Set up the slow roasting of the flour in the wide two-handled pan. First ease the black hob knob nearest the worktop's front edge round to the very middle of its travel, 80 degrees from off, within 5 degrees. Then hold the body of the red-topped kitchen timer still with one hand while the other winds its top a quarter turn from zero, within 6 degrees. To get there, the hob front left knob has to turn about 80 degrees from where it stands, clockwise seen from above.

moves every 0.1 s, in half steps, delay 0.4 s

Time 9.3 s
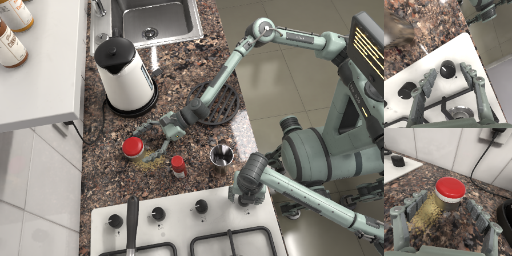C561 R441729360415538465461500592099e548687446 L527727313500600500599500484063e603676276

R501498498500500500460 L500468500
R500498500500500500460 L500456500
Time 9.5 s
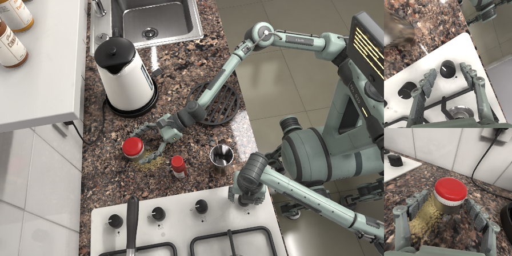C561 R439731359415538464461500592087e547690443 L527726313500600500599500484063e603676276

R500498500500500500490 L502450501
R501498503500500500490 L500452500
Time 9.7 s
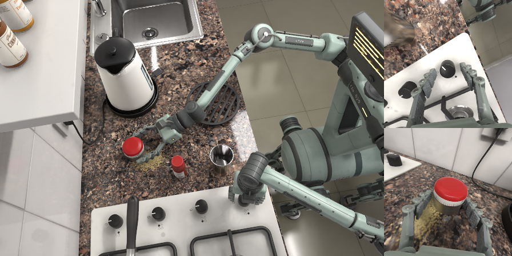C561 R438731359414537464461500592071e547690442 L527725313500600500599500484063e603676276

R502498501500500500490 L500464500
R500498500 L500478500
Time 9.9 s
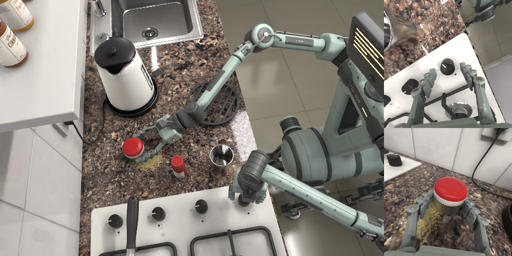C561 R438731359414537464461500592071e547690442 L527720313500600500599500484063e603674277

L500490500
hold
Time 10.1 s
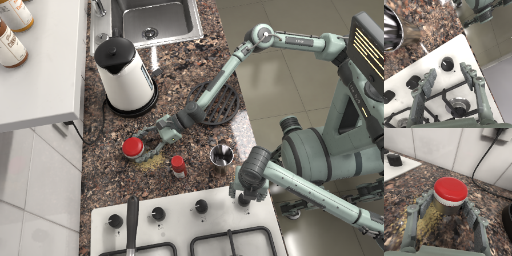C561 R438731359414538464461500592071e547690442 L527714313500600500599500484063e603672278

hold
hold
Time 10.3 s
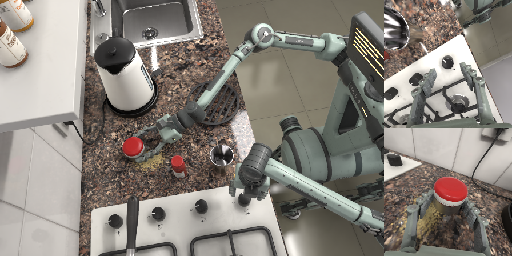C561 R438731359414538464461500592071e547690443 L527712313500600500599500484063e603672279

hold
hold
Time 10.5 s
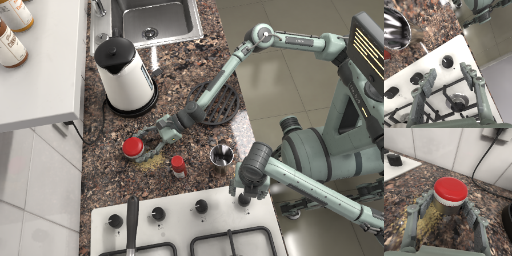C561 R438731359414538464461500592071e547690442 L527712313500600500599500484063e602671279

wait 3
R506492502 L500496500500494500528
R511484504 L499490502500488500500
R525476507 L500484506500478500500
R540472512 L497478509500466500500e499480515
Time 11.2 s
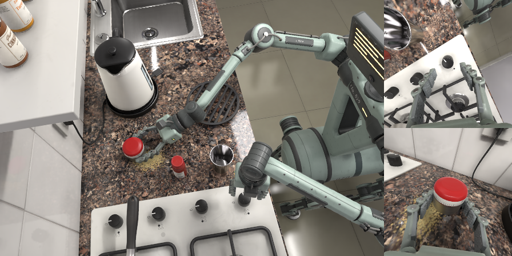C561 R438731359414538464461500592071e547690442 L527712313500600500599500484063e602671279

R557468518 L494472517500454500500e497474522
R575470522 L492468523500444500500e493474527
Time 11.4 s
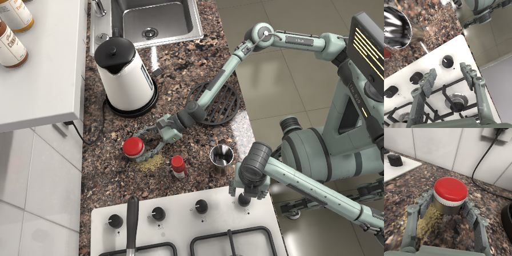C561 R439730359414538464461500592071e547689443 L527711313500600500599500487063e602671279

R589476525 L486468533500438500500e487474536
R594482527 L481470542500432500500e485472543
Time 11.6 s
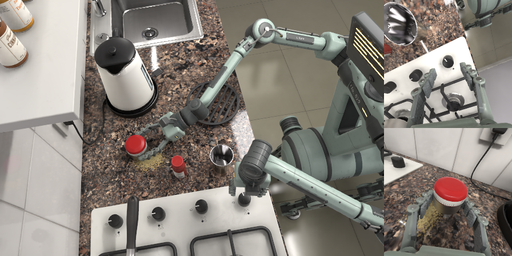C561 R444727361414537464462500592071e548685447 L527708314500600500600500501070e602669281

R598488528 L479472554499430502500e480472550
R600490529 L476474564499430502500e476474557
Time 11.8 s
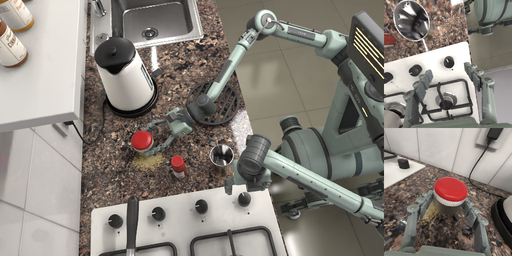C561 R450724362414537464461500592071e549683450 L526706316500600500599500517088e602667283

R596494527 L470480572500430500500e471478564
R590500527 L467486577502430501500e467480569
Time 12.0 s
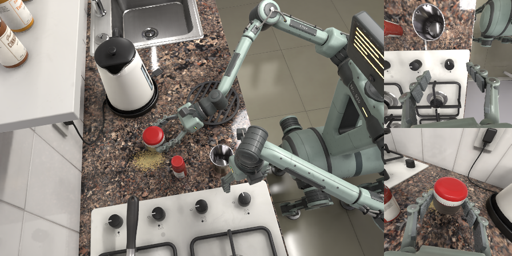C561 R462721366414537464462500592071e553677461 L524701321501600500588499547091e599663289

R582504525 L465494581499430502500
R573502521e519490530 L466498584499430502500
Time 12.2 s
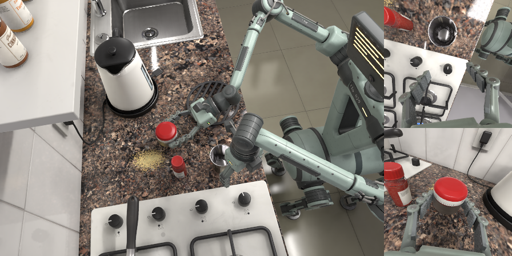C561 R474720369414537464461500592071e556675468 L521699328500600500573500569091e596660296

R562502517e517488523 L466504584500428500500
R552504514e513492517 L466506579502430501500
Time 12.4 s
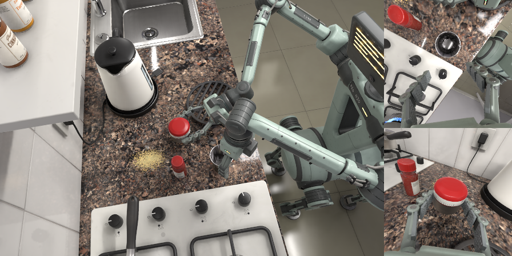C561 R481720371414537464461500592071e558673470 L518697335501600500557500582091e594659300

R541504510e510494514 L466510579501436503500
R533502509e507496511 L468512578499440502500
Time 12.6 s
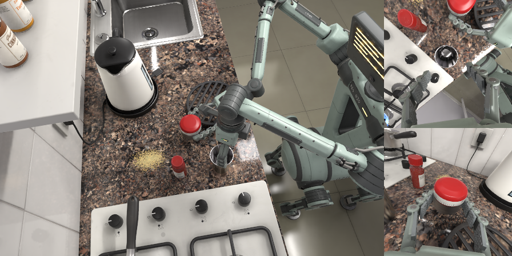C561 R492720375414537464461500592071e561672476 L514697347500600500526500596091e589657313

R521502505e504498508 L472514569500448500500
R511500504e502498505 L476514557500456500500
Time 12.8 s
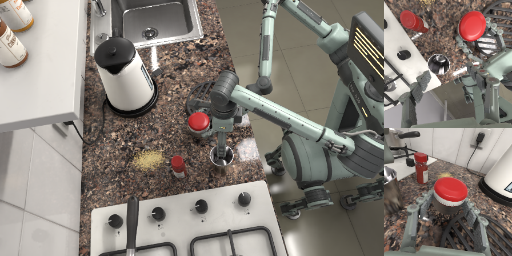C561 R498721376414537464461500592071e562671478 L510697355501600500499500600091e585657322

R506500500e501500503 L480514544501466503500
Re500500500 L486510535501474503500
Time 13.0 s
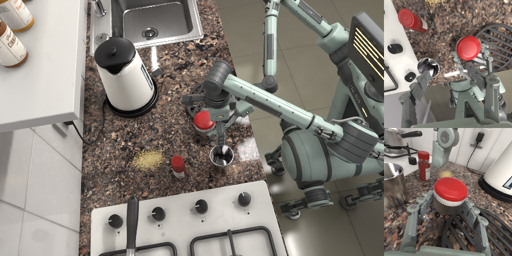C561 R502721377414537464461500592071e563670479 L506699364500600500476500597091e581659331

L490508522500482500500
L493506514500490500500
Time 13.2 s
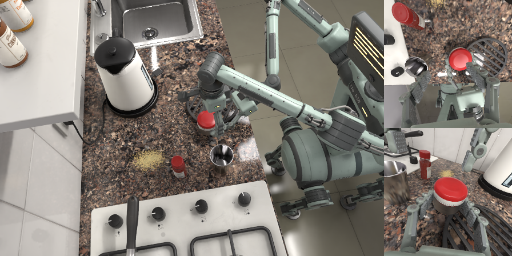C561 R503721378414538464461500592071e563670480 L504700369501600500463501593091e580660335

L497502508
L501500503500498500500
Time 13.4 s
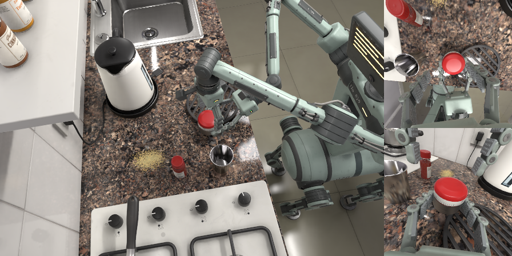C561 R503721378414538464462500592071e563670480 L502701375500600500450500587091e577663342

hold
hold
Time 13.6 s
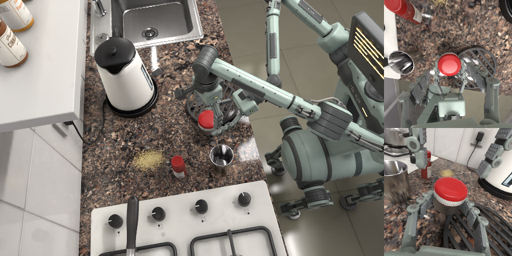C561 R503721378414538464462500592071e563670480 L501702377500600500446500584091e576665344

L500510500
L500522500
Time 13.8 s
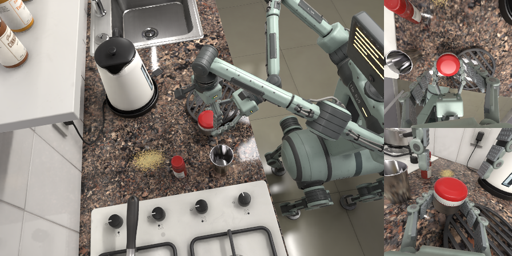C561 R503721378414538464461500592071e563670480 L501702377500600500446500584091e576665345

L500532500500500500497
L503534499500500500490
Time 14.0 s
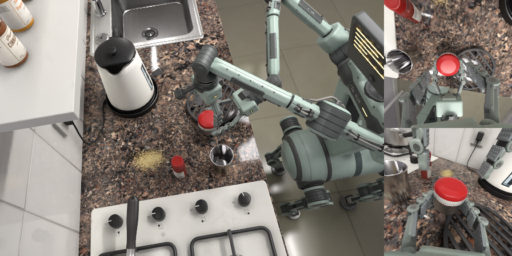C561 R503721378414538464461500592071e563670480 L501702377500600500446500584091e576665345

L503526499
L502516501
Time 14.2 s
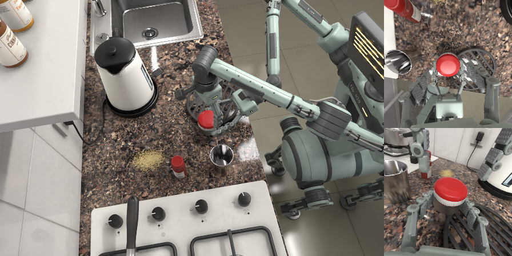C561 R503721378414538464461500592071e563670480 L501705377500600500446500584091e576665343

hold
hold
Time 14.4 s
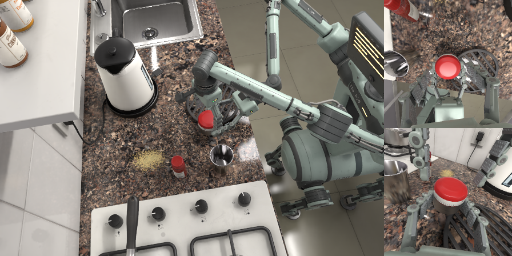C561 R503721378414538464461500592071e563670480 L501708377501600500446500584091e576665342

hold
L500500500499500502460
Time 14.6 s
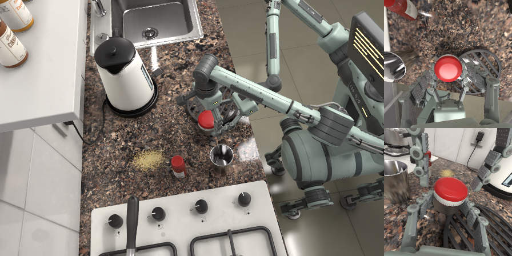C561 R503721378414538464461500592071e563670480 L501710377500600500446500584089e576664340

L500500500500500500460
L500500500500500500460
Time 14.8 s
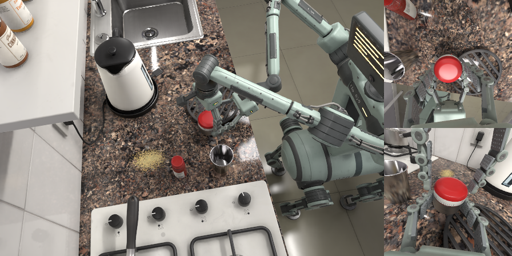C561 R503721378414538464461500592071e563670480 L501711377500600500446500584081e576664340

L500500500500500500490
L500500500500500500490
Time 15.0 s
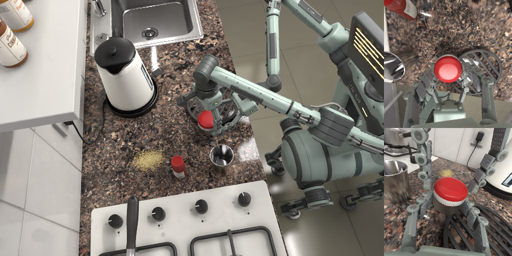C561 R503721378414538464461500592071e563670480 L501711377500600500446500584076e576664339

L500500500500500500490
L500500500500506500500
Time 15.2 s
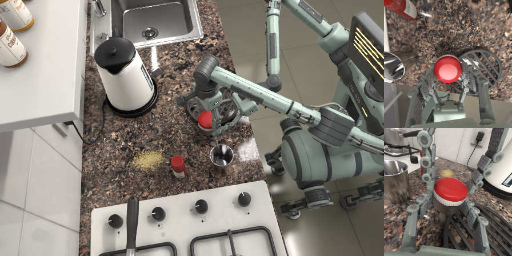C561 R503721378414538464461500592071e563670480 L501711377500600500446500584070e576664340

L500500500500514500500
L500500500500530500500
L500500500500550500500
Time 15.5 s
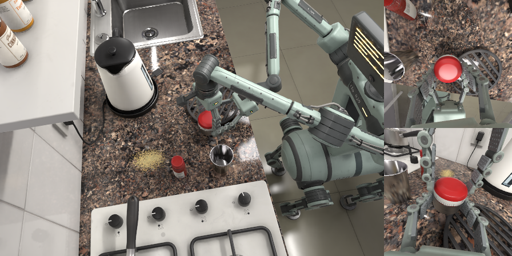C561 R503721378414538464461500592071e563670480 L501711377500600500446500584070e576664340

L500500500500568500500
L500500500500582500500
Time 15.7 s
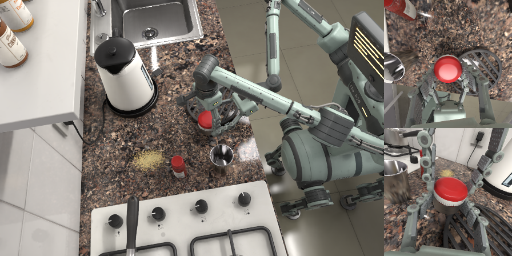C561 R503721378414538464462500592071e563670480 L501711377500600500447500585070e576664340

L500500500500588500500e498504495
L500500500500592500500
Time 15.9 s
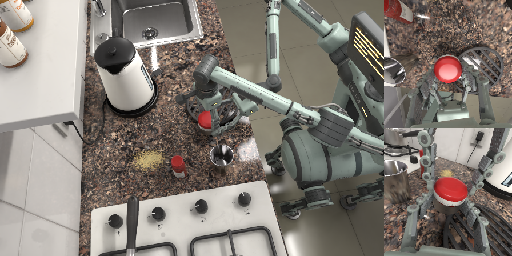C561 R503721378414538465462500592071e563670480 L501711377500600500461500592070e576665339

L500500500500590500500
L500500500500586500500
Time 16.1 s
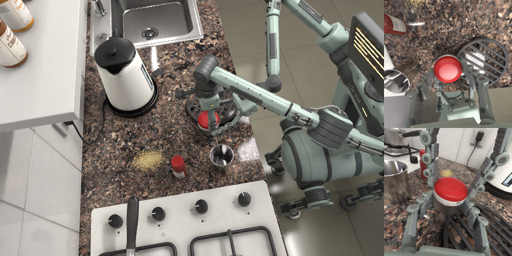C561 R503721378414538465462500592071e563670480 L501711377500600500488500599070e575666338

L500500500500574500500
L500500500499560502500
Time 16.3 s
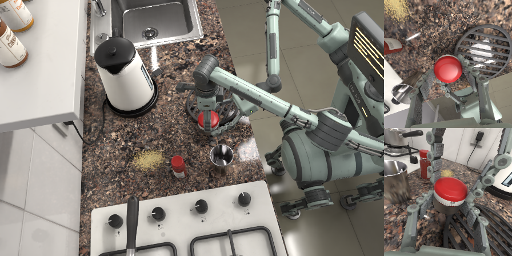C561 R503721378414538465462500592071e563670480 L501711377500600500523500597070e575666338

L500500500499546502500
R502498501500498500500 L500500500500530500500
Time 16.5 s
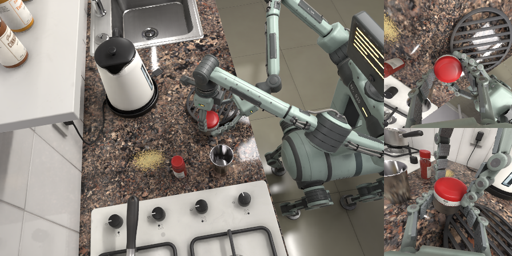C561 R503721378414538465462500592071e563670480 L501711377500600500554500584070e574667337

L500500500500514500500
hold
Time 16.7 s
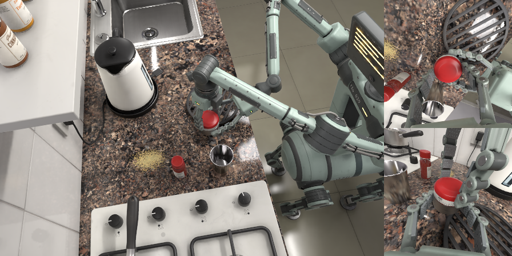C561 R503721378414537464462500592071e563670480 L501711377500600500574500567070e574668336

hold
hold
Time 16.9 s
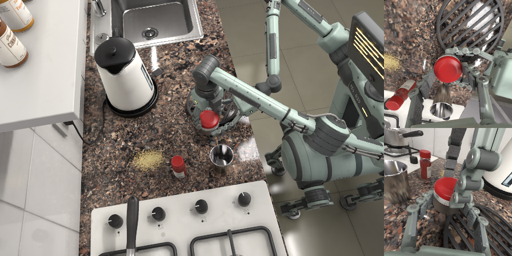C561 R503721378414537464462500592071e563670480 L501711377500600500584500555070e573669336

L500500500500502500521
hold
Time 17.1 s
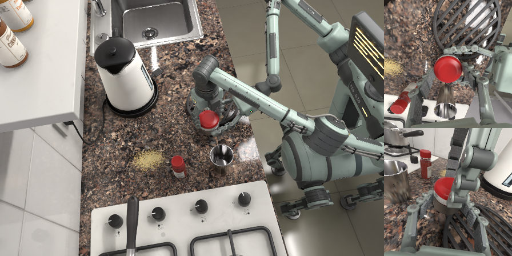C561 R503721378415538464461500592071e563670480 L501711377500600500585500552070e573669336

hold
hold
hold
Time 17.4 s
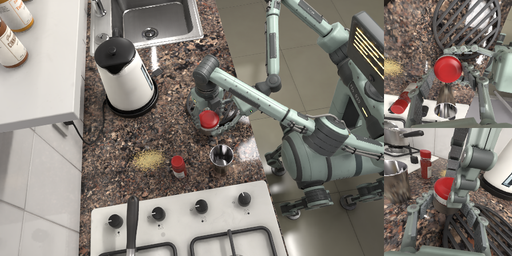C561 R503721378415538464461500592071e563670480 L501711377500600500586500552070e573669336

hold
R500500500
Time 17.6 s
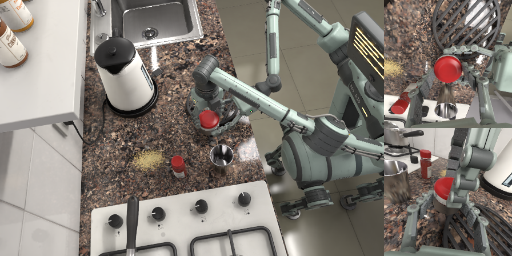C561 R503721378415538464461500592071e563670480 L501711377500600500586500551070e573669336

hold
L500492500
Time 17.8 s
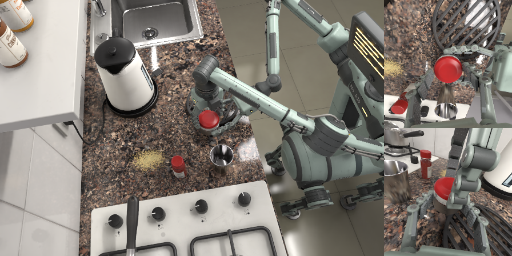C561 R503721378415538464461500592071e564670480 L501711377500600500586500551088e573669336

L501480498
L506462494
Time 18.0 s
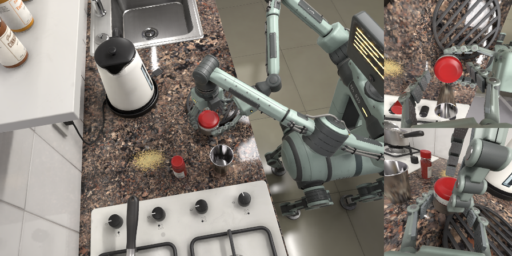C561 R503721378415538464461500592071e563670480 L501711377500600500586500551091e573669336

L515444488
L526436475
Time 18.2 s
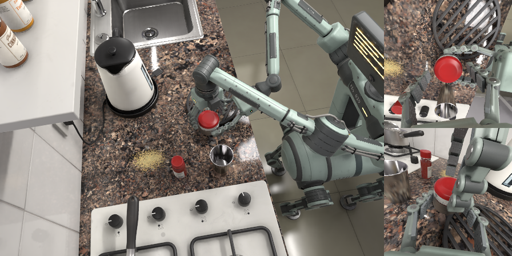C561 R503721378415538464461500592071e563671480 L501711377500600500586500551091e573669336

L537440462e532462469
L547452451
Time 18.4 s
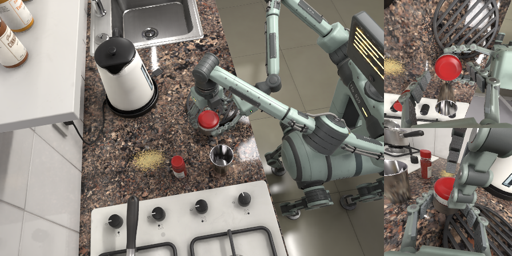C561 R503722378415538464461500592071e563671480 L501706376500600500586500551091e574668337

L553464444
R496498499 L553476444
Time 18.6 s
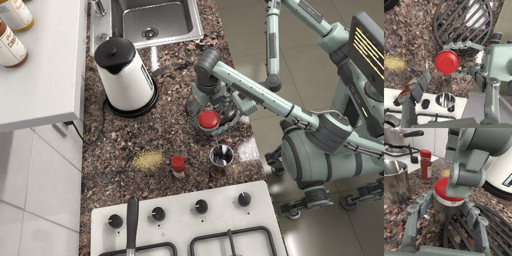C561 R503721378415538464461500592071e563671480 L504699374500600500586500551091e576665336

R491498497 L550484448
R477496494 L540492457
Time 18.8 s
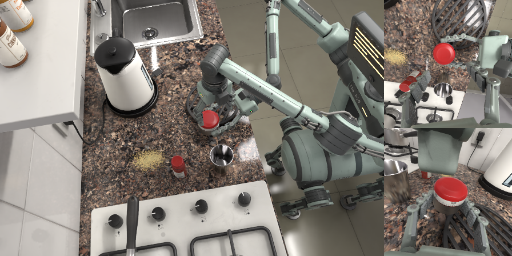C561 R503722378415538464461500592071e563671480 L509694369500600500586500551091e580660330

R462494489e493500485 L530496470
R444496485e489500477 L516500484
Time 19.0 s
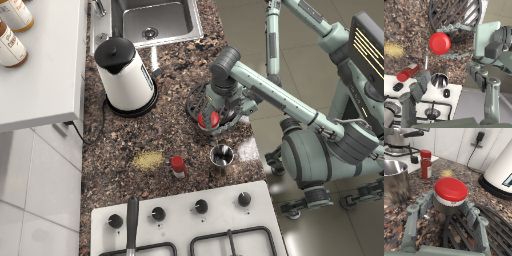C561 R503721378415538464461500592071e564671480 L514691364499600500586500551091e583658326

R429496479e483506471
R415496477e478512465
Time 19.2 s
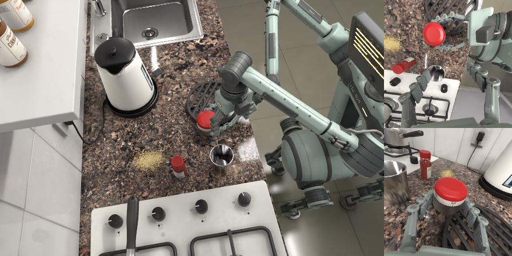C561 R501721377415538464461500592071e563671480 L520690357499600500586500551091e589655315

R407496474e476516460
R402498472e474520453
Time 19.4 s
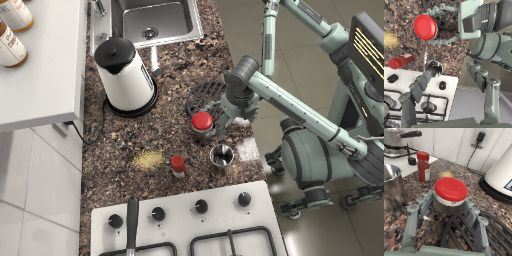C561 R495721375415538464461500592071e562671477 L522690355500600500586500551091e591655312

R402502472e474522448
R404506473e474526446
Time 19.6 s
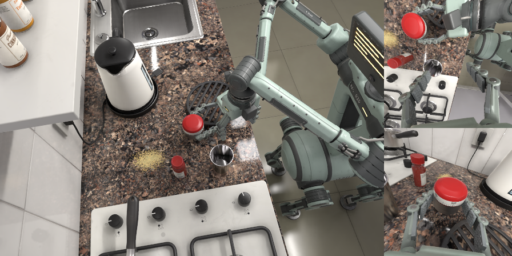C561 R485721372415538464461500592071e559672473 L522690355500600500586500551091e591655312

R407510474e476528443
R417514477e477530443
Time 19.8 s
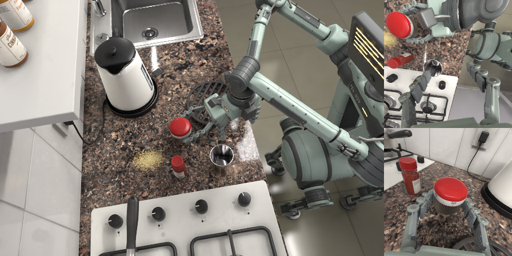C561 R477720370415538464461500592071e558673471 L522690355500600500586500551091e591655312

R426516481e480532448
R438518483e482532454
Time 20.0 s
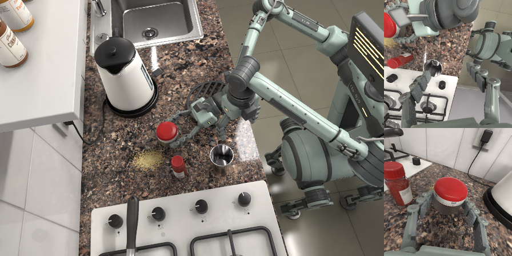C561 R466721367415538464461500592071e555675465 L522690355500600500586500551091e591655312

R448520484e485532459
R460520488e488528466
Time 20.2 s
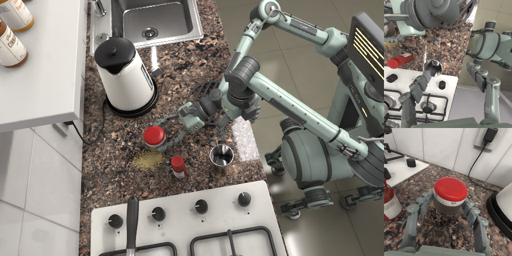C561 R454723363415538464461500592071e551680455 L522690355500600500586500551091e591655312

R471520492e492524474
R480516495
